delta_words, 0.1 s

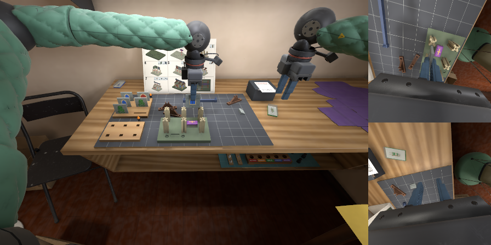R 359 281 493, 1 100 0, 1 0 -100, 34. L 35 313 527, -1 100 0, 1 0 -100, 5. Camera 463, 0 65 76, 100 0 0

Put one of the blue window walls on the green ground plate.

R right 0 L down 7 tipaway 0 close 4
